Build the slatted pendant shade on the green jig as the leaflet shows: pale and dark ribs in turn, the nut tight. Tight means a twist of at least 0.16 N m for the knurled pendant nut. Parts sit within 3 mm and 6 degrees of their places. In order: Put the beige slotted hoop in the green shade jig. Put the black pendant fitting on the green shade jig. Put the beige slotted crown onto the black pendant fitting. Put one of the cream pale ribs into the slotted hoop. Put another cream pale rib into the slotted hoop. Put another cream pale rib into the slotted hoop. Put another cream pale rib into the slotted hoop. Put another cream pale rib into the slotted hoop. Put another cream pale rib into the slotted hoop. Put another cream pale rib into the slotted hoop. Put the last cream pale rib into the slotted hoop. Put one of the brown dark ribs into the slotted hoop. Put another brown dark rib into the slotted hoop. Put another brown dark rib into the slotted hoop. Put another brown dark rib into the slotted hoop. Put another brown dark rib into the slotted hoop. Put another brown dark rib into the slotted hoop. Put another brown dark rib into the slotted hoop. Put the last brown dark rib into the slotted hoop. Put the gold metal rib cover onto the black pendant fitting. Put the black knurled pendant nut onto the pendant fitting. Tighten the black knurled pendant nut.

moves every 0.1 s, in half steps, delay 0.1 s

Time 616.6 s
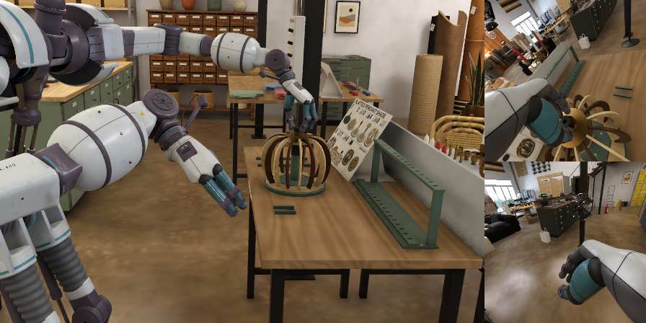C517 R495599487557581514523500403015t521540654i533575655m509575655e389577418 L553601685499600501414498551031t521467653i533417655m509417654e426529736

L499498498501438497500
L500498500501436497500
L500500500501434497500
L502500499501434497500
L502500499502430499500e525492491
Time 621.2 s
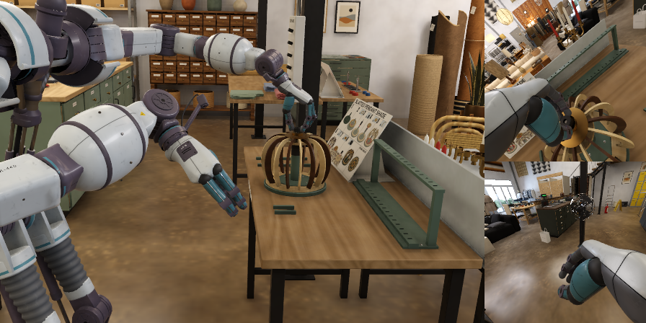C517 R495599487557581513523500403015t521540654i533575655m509575655e390577418 L553601685500600501403500525020t520463653i534423655m509423654e424530737

L500498500498560501500t503490498
L500500500498562501500e522494491
L500500500498564501500
L500498500498566501500
L499500498498570501500
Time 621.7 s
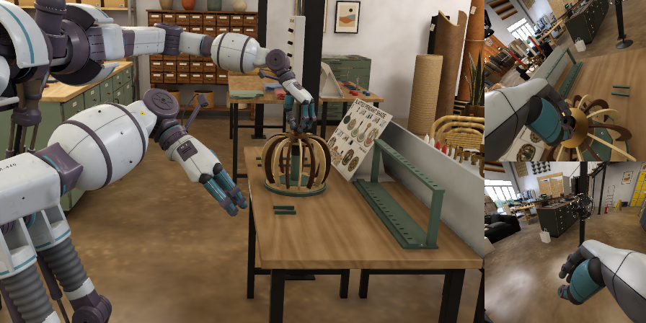C517 R495599487557581513523500403015t521540654i533575655m509575655e390577418 L553601685501600501428500570020t521464653i534424655m509424654e428529736

L499498498500576500500e561492470
L500498500501584502500
L502498499501594502500
L502500499501604502500
L502500499501610502500e608500421
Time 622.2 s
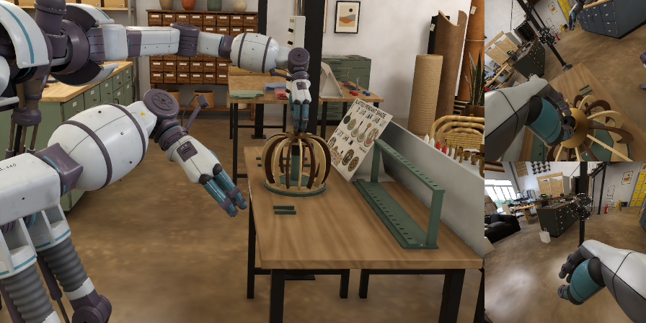C517 R495599487557581513523500403015t521540654i533575655m509575655e390577418 L553601685502600499507501600020t522464653i534424655m509424654e450529723

L502498499504610503500
L502498499505612502500t502488497m499503499
L500498500505612502500e583494421
L500498500505604504500
L502498499506592503500
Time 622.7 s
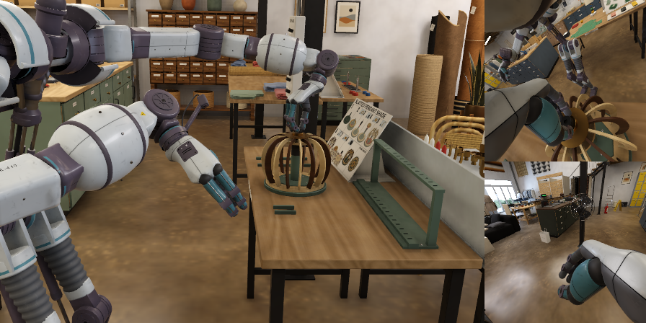C517 R495599487557581513523500403015t521540654i533575655m509575655e390577418 L553601685501600497587500549020t523464653i534424655m508424654e471529704

L502498499505564502500e524486469
L500498500504530500500
Lt500489497i499508497m500502499
L500498500504502500500t499491498m500501500
Lt499493498i499506498
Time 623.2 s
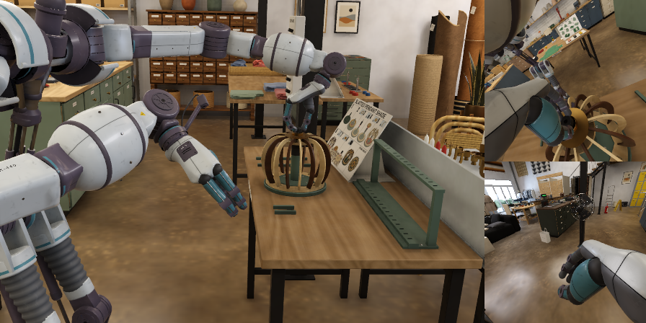C517 R495599487557581513523500403015t521540654i533575655m509575655e390577418 L553601685500600499598500521020t522464653i534423655m508424654e474527700

Lm500501500
L500498500500500500500
Lt500494499i499505499
Lt500498500i500502500m500501500
Lt500501500i500499500m500499500
hold
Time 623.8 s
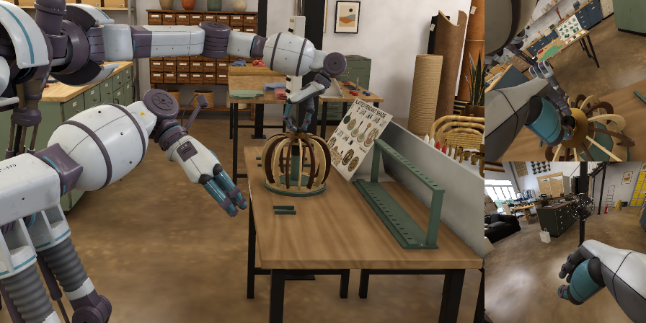C517 R495599487557581513523500403015t521540654i533575655m509575655e390577418 L553601685500600499598500521022t522465653i534422655m508423655e474527700

Lt500501500m500499500
Li500499500m500499500
Lt500503500i500497500m500497500
Lt500504500i500496500m500496500
Lt500503500i500496500m500495500
Lt500500499
L500500500500494500500t500498500
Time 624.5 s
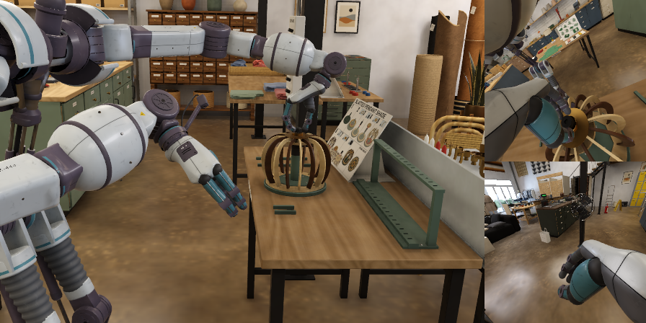C517 R495599487557581513523500403015t521540654i533575655m509575655e390577418 L553601685500600499598500521032t522469653i534417655m509417655e474527700

L500500500500468500500
L500500500500438500500
L499500503500412500500e465508541
L498500505499396498500
L497500504499388498500e425502576
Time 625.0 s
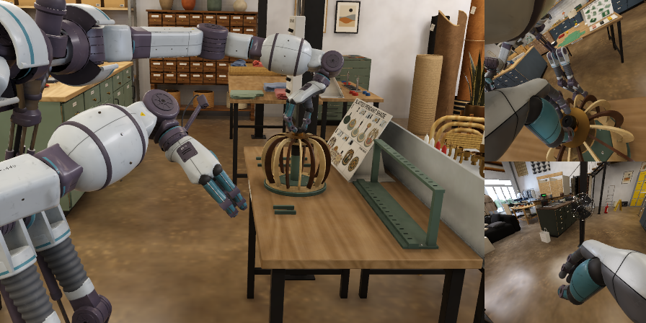C517 R495599487557581514523500403015t521540654i533575655m509575655e390577418 L553601685500600501576499565031t522467653i534416655m509416655e467529708

L496498502497386499500
L496496502496386497500
L496500502496390497500e392498582
L498498501496398497500
L497498499496404497500
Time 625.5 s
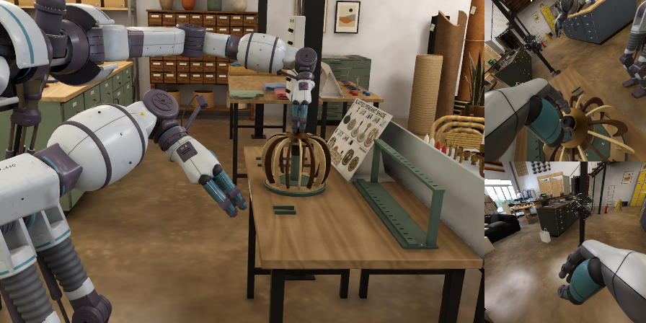C517 R495599487557581514523500403015t521540654i533575655m509575655e390577418 L553601685499600502486498599031t522467653i534416655m509416655e444528727

L497498499497414495500
L497498499497424495500
L497500499498430496500
L500500500499432498500
L502500499501434497500
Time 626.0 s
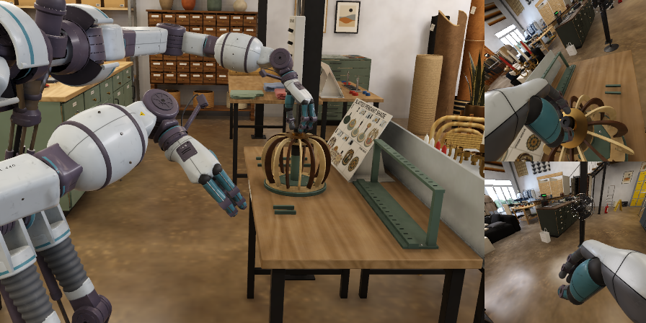C517 R495599487557581514523500403015t521540654i533575655m509575655e390577418 L552601685499600500423499564031t522467653i534416655m509416655e428529736

L499500498501438497500
L499498498501438497500
L500498500501436497500
L500500500502434499500
L500500500502434499500e515494494
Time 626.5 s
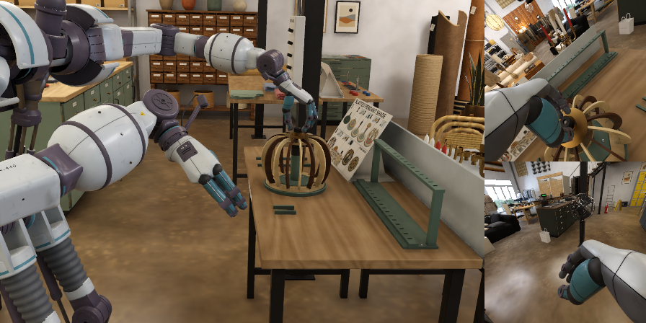C517 R495599487557581513523500403015t521540654i533575655m509575655e390577418 L553601685499600500402499517031t522467653i534416655m509416655e424530737

L502500499502430499500
L502498499502420499500
L500502500503412501500e559488474
L502500499504404500500
L504498498504394500500
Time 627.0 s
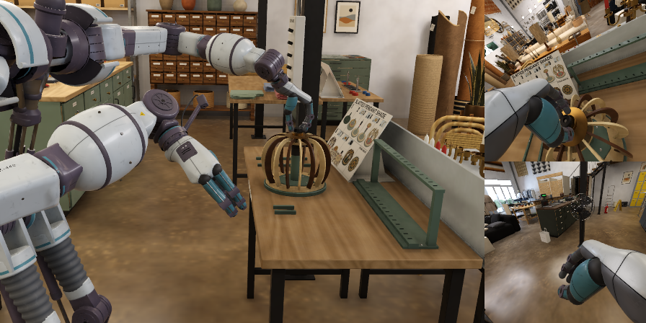C517 R495599487557581513523500403015t521540654i533575655m509575655e390577418 L552601685500600498418499443031t522467653i534416655m509416655e436527732

L502502499504390503500e604486436
L502500499504388503500
L503498501504388503500
L502502499505388504500e591502428
L502500499505398504500
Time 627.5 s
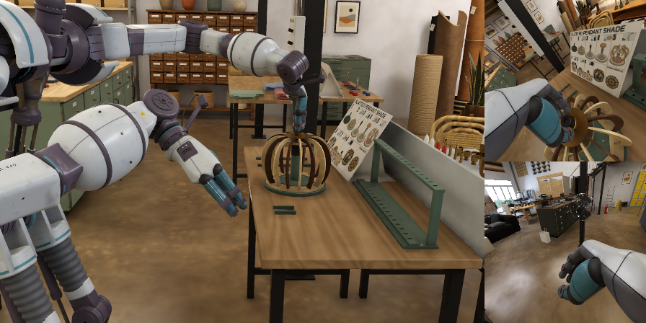C517 R495599487557581513523500403015t521540654i533575655m509575655e390577418 L553601685501600498504498400031t522467653i534416655m509416655e459526716

L502498499503414505500
L500496500502446504500
L498500501501478502500
hold
hold
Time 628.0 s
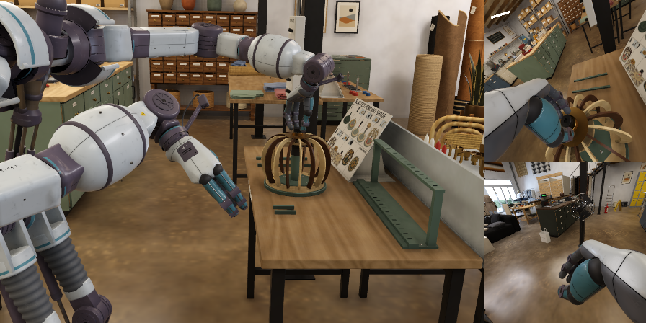C517 R495599487557581513523500403015t521540654i533575655m509575655e390577418 L553601685500600499553499415031t522467653i534416655m509416655e467528709

Lt500499500i500503500m501501500
L502500499t500495500i500507500m501505500
Li500507500m500505500
Lt500495500i500507499m500505500
Lt500501500i499502499m500506500
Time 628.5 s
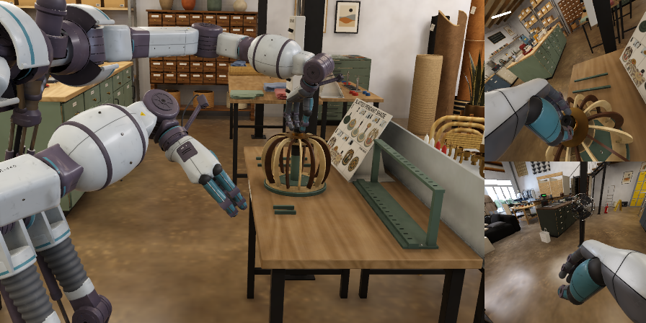C517 R495599487557581513523500403015t521540654i533575655m509575655e390577418 L553601685500600499553500415023t522464653i534421656m509421655e467528709

Lt500498499i499504499m500501499
Lt500492498i499506498m500502498
Lt501490497i499507498
L500500500500502500500t501491498m500503499
L500498500500524500500e489488510
L500498500500556500500
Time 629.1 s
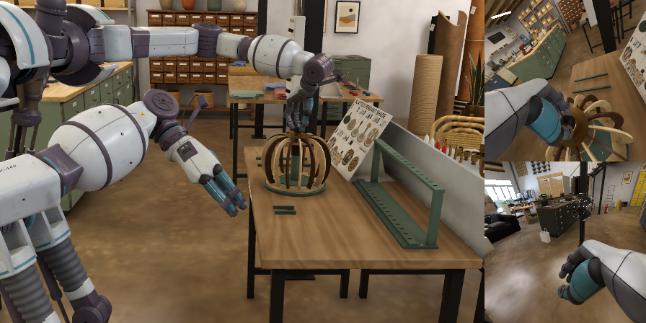C517 R495599487557581513523500403015t521540654i533575655m509575655e390577418 L553601685500600499552500415021t522463653i534423655m509422654e467528709

L499498498500584500500t501491498
L497500499500602500500t501490498i499507498m499504498e435492557
L497500499499610498500t501489497i499508498m499505498
L497500499498612496500
L497500499496612497500
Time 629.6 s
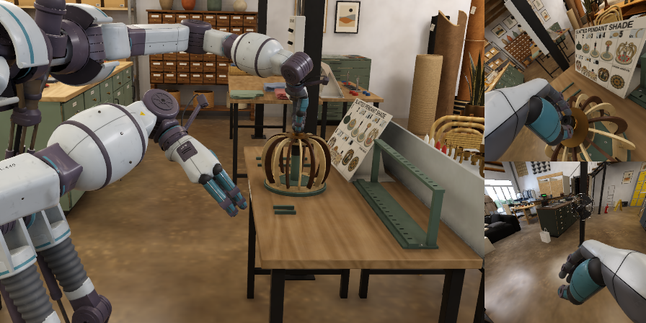C517 R495599487557581514523500403015t521540654i533575655m509575655e389577418 L553601685498600501479500402020t522463653i534423655m509422654e454525720

L499498498497610499500
L500500500497604499500
L499498498496596497500
L499498498494586497500
L500498500495576498500
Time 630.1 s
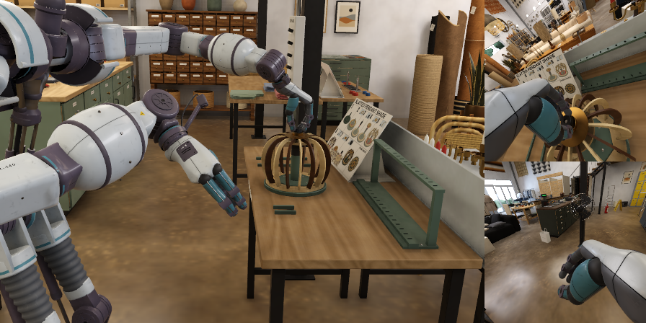C517 R495599487557581514523500403015t521540654i533575655m509575655e389577418 L553601685498600502408499461019t521462653i534423655m508422654e431529734

L499498498496570500500
L499500498497568499500
L499498498497566499500
L500498500497562499500
L500498500496560500500e514492497
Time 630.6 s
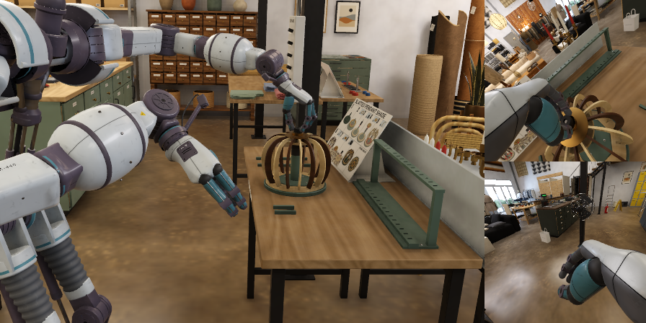C517 R495599487557581513523500403015t521540654i533575655m509575655e389577418 L553601685500600502403499526019t521462653i534423655m508422654e424529737

L500498500498562501500
L500498500498570501500
L501498497498570501500
L501498497498570501500
L499498498500578500500
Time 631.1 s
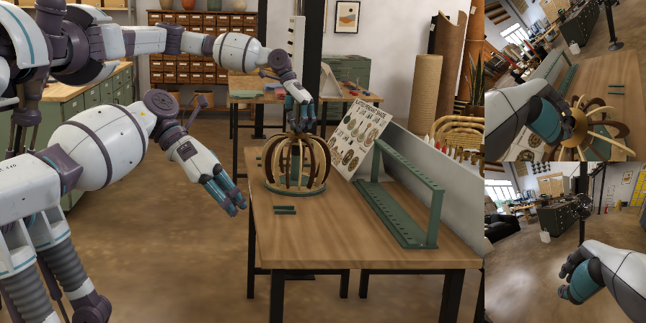C517 R495599487557581513523500403015t521540654i533575655m509575655e390577418 L553601685501600501433500575019t521463653i534424655m508423654e430528734

L499498498501586502500
L502498499501594502500e591498445
L502498499501604502500
L501498497502610504500e611498419
L501498497503612505500
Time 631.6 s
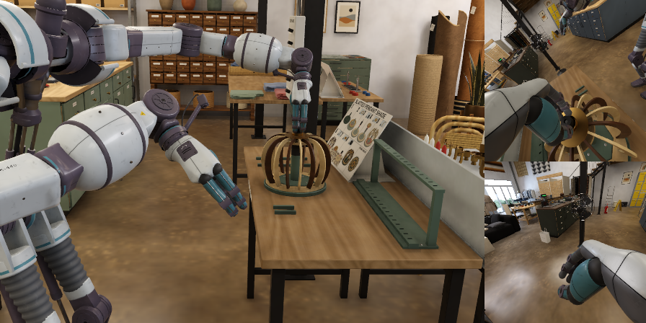C517 R495599487557581513523500403015t521540654i533575655m509575655e390577418 L553601686503600499508500600019t522463653i534424655m508423654e450529723

L501498497504612503500e597496413
L499498498504612503500
L499496498505604502500
L499498498506590503500e542488451
L500498500505562502500
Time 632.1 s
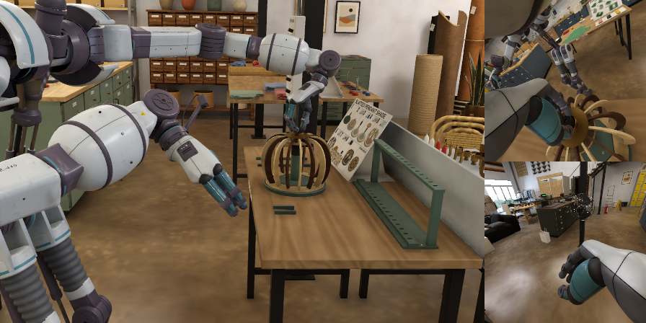C517 R495599487557581513523500403015t521540654i533575655m509575655e390577418 L553601685502600497588500547019t523463653i535424655m508423654e471528704

L500496500505528502500
hold
Lt499490498m501502499
Lt498492498i498506498m501501499
L499498498
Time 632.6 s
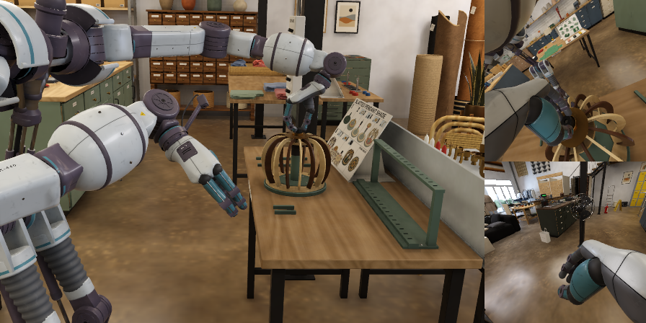C517 R495599487557581513523500403015t521540654i533575655m509575655e390577418 L553601685500600499598500521019t522463653i535423655m509423654e474527700

hold
L499496498t500492498
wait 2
Lt500494499i499504499m500502500
Lt500498500i500501500m500501500
Lt500501500i500499500m500499500
hold
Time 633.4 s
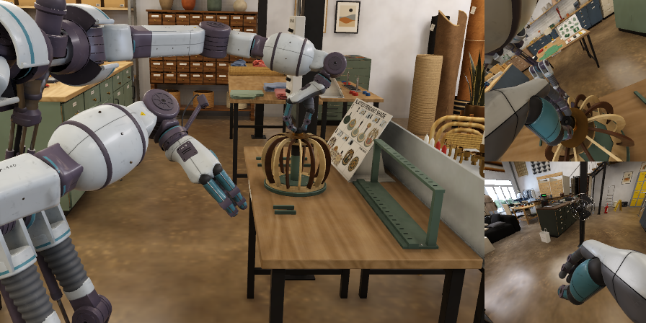C517 R495599487557581513523500403015t521540654i533575655m509575655e390577418 L553601685500600500598500521022t522464653i534422655m509422654e474527700

L499498498t500501500i500499500m500499500
Lm500499500
Lt500503500i500497500m500496500
Lt500504499i500495499
Lt500503500
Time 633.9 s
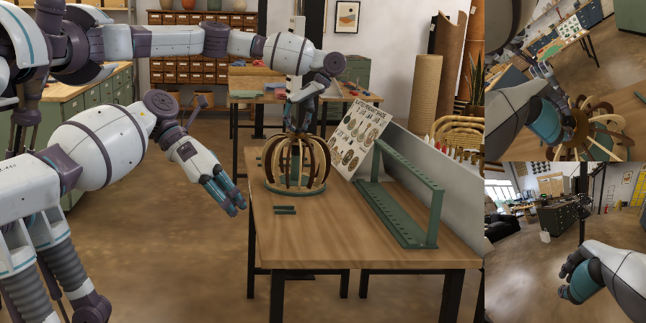C517 R495599487557581513523500403015t521540654i533575655m509575655e390577418 L553601685500600500598500521027t522467653i534420655m509419654e474527700

Lt500501500i500497500
L498500501500494500500t500499500m500499500
L498500501500466500500
L498500501500434500500
L499500503500410500500e463506542
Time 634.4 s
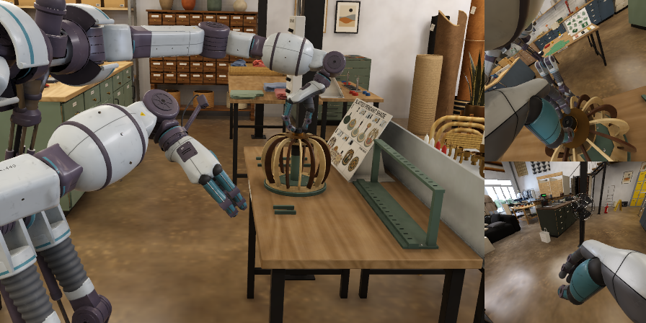C517 R495599487557581514523500403015t521540654i533575655m509575655e390577418 L553600685500600500593500537032t522468653i534416655m509417654e473527701

L500500504499396498500
L499498503497388499500e426504575
L496498502496386497500
L496498502496388497500e395496584
L496498502496390497500
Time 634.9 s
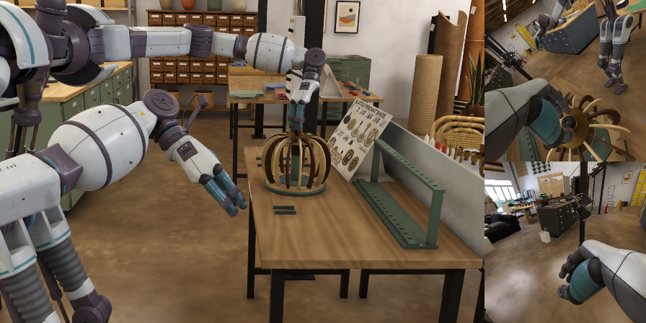C517 R495599487557581514523500403015t521540654i533575655m509575655e390577418 L553601685500600502523498597032t522468653i534416655m509416654e458529717

L499498498496396497500
L497502499498406496500
L499498498497416495500
L499496498497424495500
L497498499498430496500
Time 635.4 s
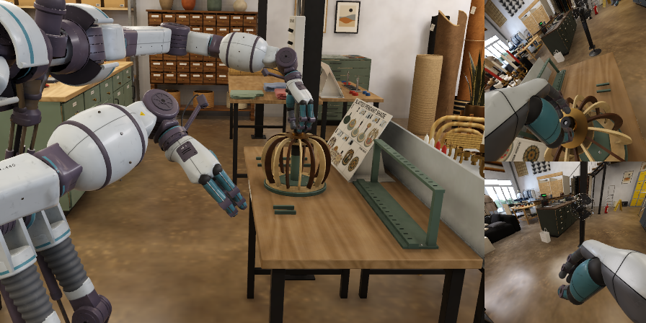C517 R495599487557581514523500403015t521540654i533575655m509575655e389577418 L553601685499600501436499576032t522468653i534416655m509416654e432529734

L497500499499434498500
L499500498501436497500
L502500499501436497500
L501500497501438497500
L499500498501436497500
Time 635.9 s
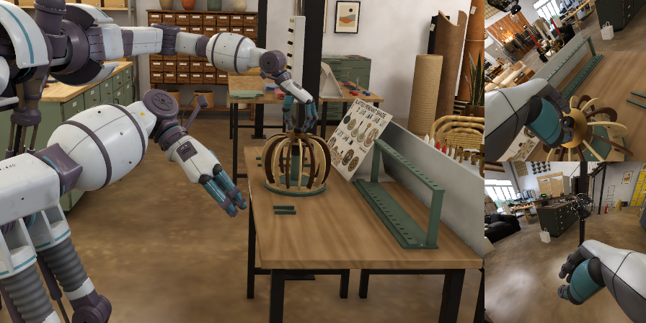C517 R495599487557581513523500403015t521540654i533575655m509575655e389577418 L552601685499600500404499528032t522468653i534416655m509416654e424529737

L500500500501434497500
L500500500501434497500
L500500500502428499500e528490490
L502500499503420501500
L504496498503412501500
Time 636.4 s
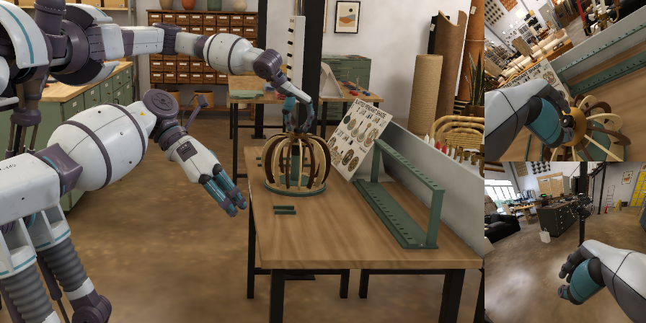C517 R495599487557581513523500403015t521540654i533575655m509575655e390577418 L552601685500600499404499472032t522468653i534416655m509416654e427529736

L502500499503402501500
L503502501505392502500e595482448
L502502499505388502500
L504498498505388502500e603486430
L502500499504388503500
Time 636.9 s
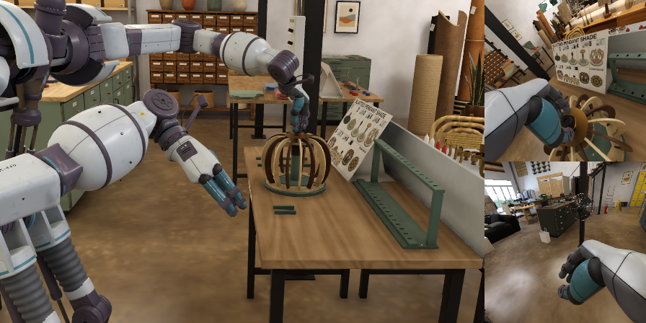C517 R495599487557581513523500403015t521540654i533575655m509575655e390577418 L553601685501600498466499406032t522468653i534416655m509416654e446525726

L502498499503390505500e590500426
L500500500503400505500
L500500500502416504500
L500502500502448504500
hold
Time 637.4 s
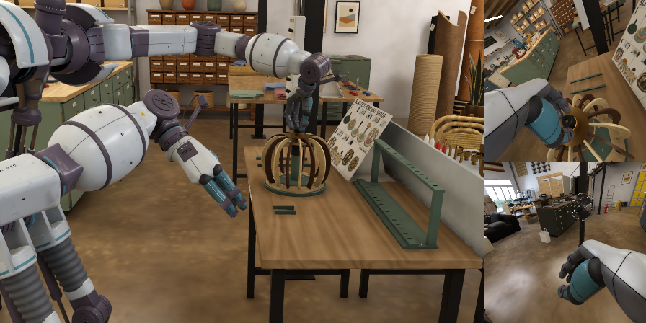C517 R495599487557581513523500403015t521540654i533575655m509575655e390577418 L553601685500600499552499415032t522468653i534416655m509416654e466527709

hold
L498500501
hold
hold
L501502502
L501502502
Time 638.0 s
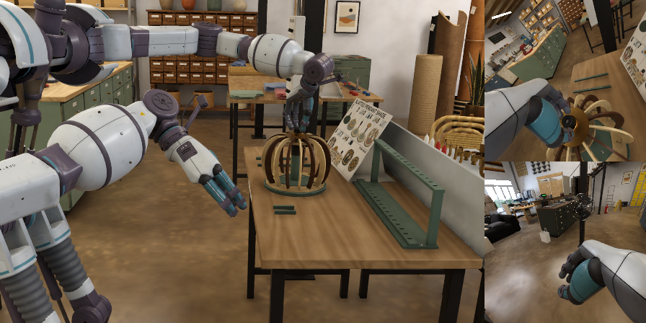C517 R495599487557581513523500403015t521540654i533575655m509575655e389577418 L553601685499600499553500415032t522468653i534416655m509416654e467527708

L501502502
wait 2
Lt500499500i500503499m500501500
Lt500496500i500507499m500504500
Lt500496500m500504500
Lt500496500m500505500
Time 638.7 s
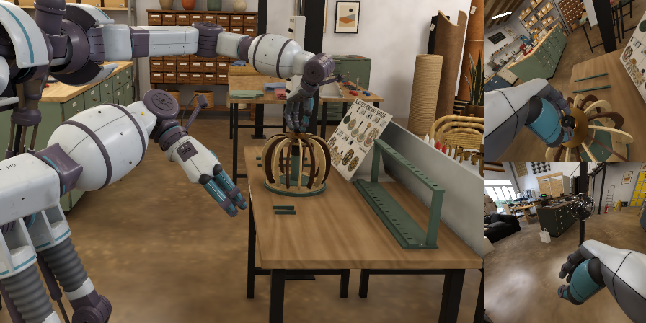C517 R495599487557581513523500403015t521540654i533575655m509575655e389577418 L553601685499600499553500415024t522465653i534421654m509419654e467527708

Lt500497500i499499500m500505500
Lt500501500m500505500
Lt500499500i499501500m499500500
Lt500494499i500503500m499502499
L502500499500504500500t500493498
L502500499500528500500t500493498i500503499e489488513
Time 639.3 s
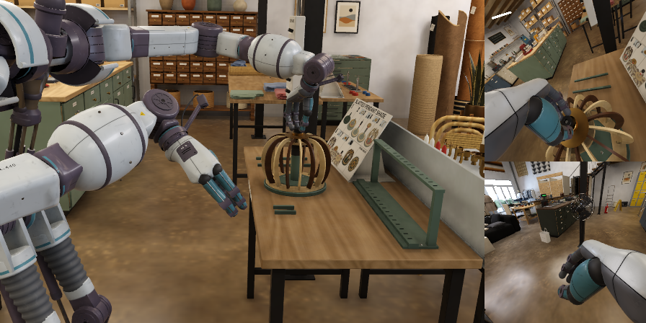C517 R495599487557581513523500403015t521540654i533575655m509575655e389577418 L553601685499600499552500415021t522463653i534421655m509422655e467527708

L500500500500558500500t500493498m500503498
L497500499499586498500i499504499
L498500501499602498500m500504499e429492562
L498500501499610498500t501492498i499505498m500505498
L497500499499612498500t501491498
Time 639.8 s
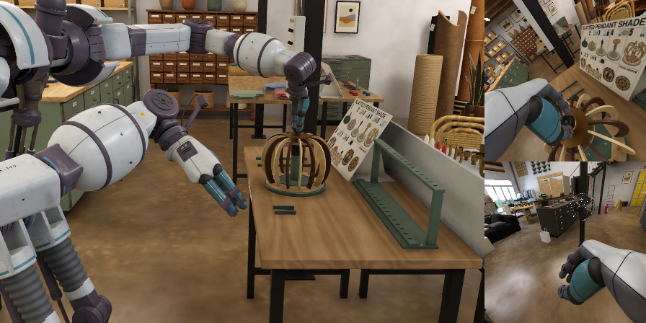C517 R495599487557581514523500403015t521540654i533575655m509575655e390577418 L553601685499600500488500401020t522463653i533422654m509422654e458525717

L497500499499612498500t501490498i500506499m500505498e401508565
L499498498496610497500
L500498500496604497500i499506499
L498500501496596497500
L499500498496586497500
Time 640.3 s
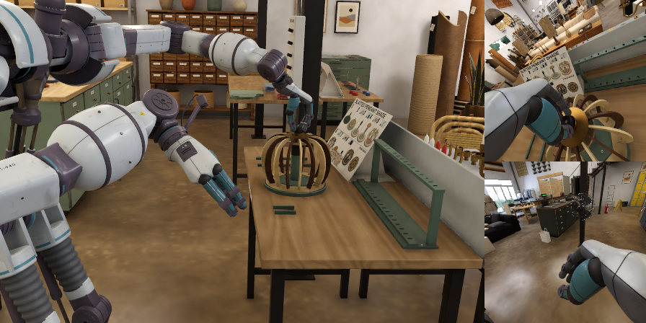C517 R494599487557581514523500403015t521540654i533575655m509575655e389577418 L553601685499600502411500455020t522462653i534422655m509423654e435527732

L500500500495576498500
L500500500495570498500
L500500500496568500500
L500500500497564499500
L500500500497562499500
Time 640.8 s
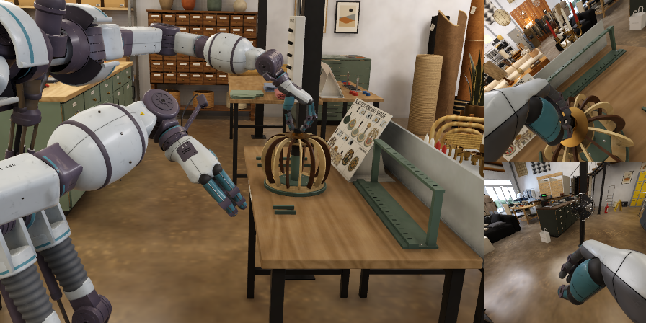C517 R495599487557581513523500403015t521540654i533575655m509575655e389577418 L553601685500600501404499527020t521462653i533422655m509423654e424529737

L500500500497562499500
L502500499498564501500
L502500499500564500500e536492486
L501498497500566500500
L501498497498570501500
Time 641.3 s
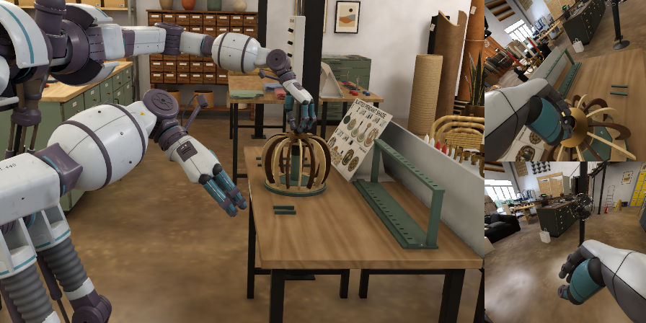C517 R495599487557581513523500403015t521540654i533575655m509575655e390577418 L553601686501600501434500575020t522463653i533423655m509423654e431528734

L502500499499578503500
L502500499501586502500e579494456
L501500497501596502500
L501498497501606502500
L502500499502612504500e610500417
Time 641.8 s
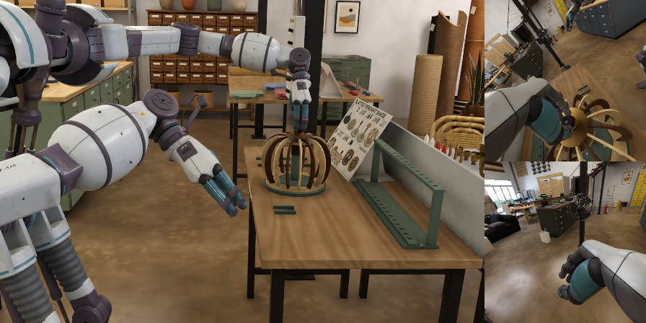C517 R495599487557581513523500403015t521540654i533575655m509575655e390577418 L553601685502600500500500600020t522463653i533423655m509423654e446528726

L502500499502612504500
L501498497504612503500e595498414
L501498497504612503500
L501498497506602503500e562490433
L499500498506588503500
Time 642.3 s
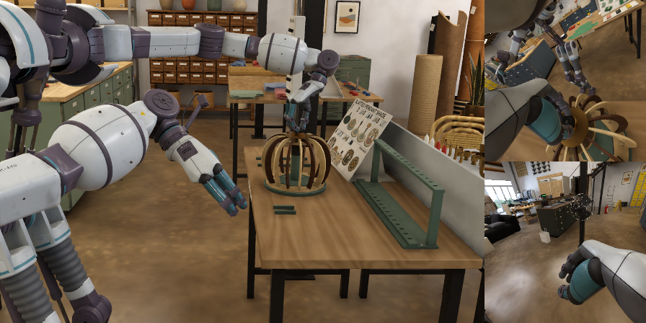C517 R495599487557581513523500403015t521540654i533575655m509575655e390577418 L553601685502600497585500553020t523463653i533422655m509424654e469528706

L500498500505558502500
L500498500505526502500t499489497m500503499
hold
hold
Lt499491497m500503499
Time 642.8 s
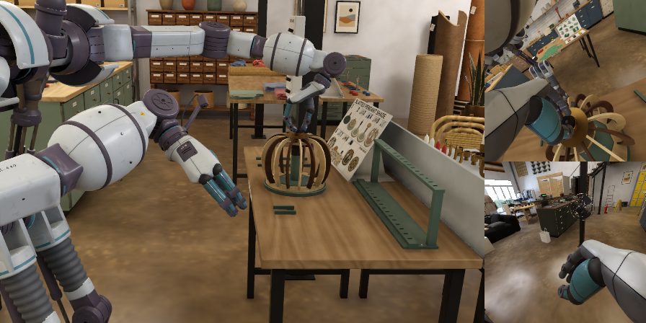C517 R495599487557581513523500403015t521540654i533575655m509575655e390577418 L553601685500600499598500521019t522463653i533422655m509423654e474527700

Lt500496499i500502499m500501499
Lt501500500i500499500m500501500
Lt500501500m500499500
Lt500501500i500499500
Lt500501500m500499500
Lt500502500i500498500m500498500
Lt500504500i500496500m500496500
